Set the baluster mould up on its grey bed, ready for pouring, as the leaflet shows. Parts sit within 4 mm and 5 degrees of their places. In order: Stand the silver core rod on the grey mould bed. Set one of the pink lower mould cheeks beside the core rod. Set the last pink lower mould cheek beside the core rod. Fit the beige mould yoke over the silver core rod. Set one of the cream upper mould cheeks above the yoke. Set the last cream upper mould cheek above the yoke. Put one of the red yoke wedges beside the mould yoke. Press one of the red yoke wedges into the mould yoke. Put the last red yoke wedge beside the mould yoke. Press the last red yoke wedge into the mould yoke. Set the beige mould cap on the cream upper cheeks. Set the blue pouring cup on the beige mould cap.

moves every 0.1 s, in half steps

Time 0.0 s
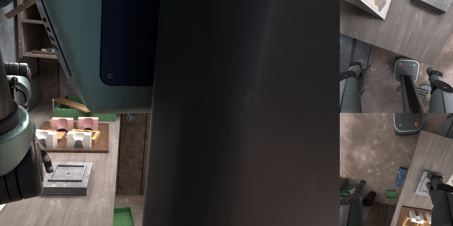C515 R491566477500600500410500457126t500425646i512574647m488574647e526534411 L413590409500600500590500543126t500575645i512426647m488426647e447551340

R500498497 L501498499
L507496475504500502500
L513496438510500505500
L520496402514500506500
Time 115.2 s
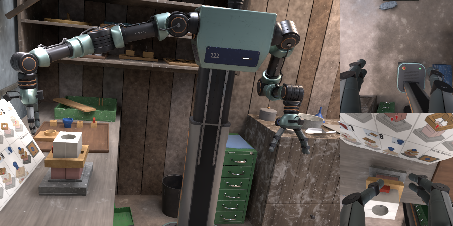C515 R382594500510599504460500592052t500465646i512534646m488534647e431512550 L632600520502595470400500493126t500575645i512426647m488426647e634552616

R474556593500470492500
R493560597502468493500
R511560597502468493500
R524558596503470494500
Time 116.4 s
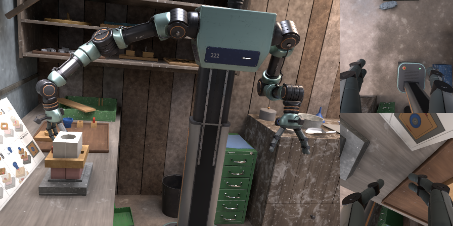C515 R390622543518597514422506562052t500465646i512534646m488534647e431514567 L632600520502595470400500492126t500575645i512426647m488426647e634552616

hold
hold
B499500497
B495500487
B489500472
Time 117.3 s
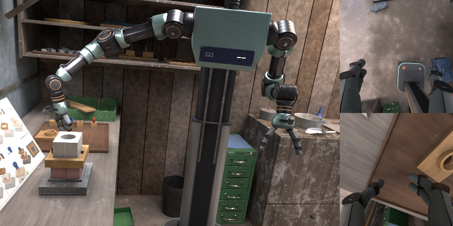C515 R385622581520597511433506574052t500465646i512534646m488534647e431514598 L621600519498595470400500509126t500575645i512426647m488426647e638552614

B470501423
B471501425
B474501431
B478501441
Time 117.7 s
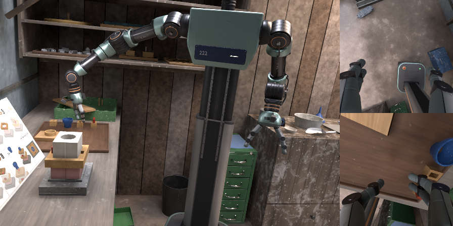C515 R389622632522597506450506587052t500465646i512534646m488534647e437513638 L606600521491595471404500530126t500575645i512426647m488426647e643552609

B482501452
B487501465
B493500482
hold
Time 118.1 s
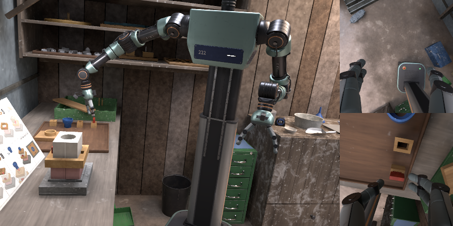C515 R396621656522597503460506591052t500465646i512534646m488534647e443514657 L600600522488595472408500539126t500575645i512426647m488426647e646552606

hold
hold
hold
hold
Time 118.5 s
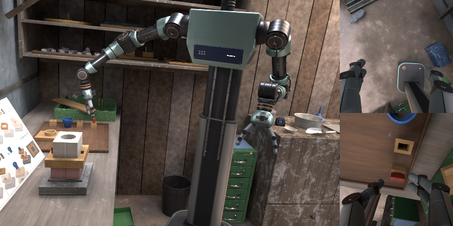C515 R395622654522597504459506591052t500465646i512534646m488534647e443514657 L599600521488595473408500539126t500575645i512426647m488426647e645552606

hold
hold
hold
hold
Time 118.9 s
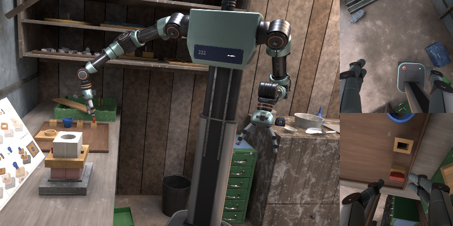C515 R395621655522597504459506591052t500465646i512534646m488534647e443514657 L600600522488595472408500539126t500575645i512426647m488426647e645552606

R503518500
R506536500501502501500
R507546499
R503536500
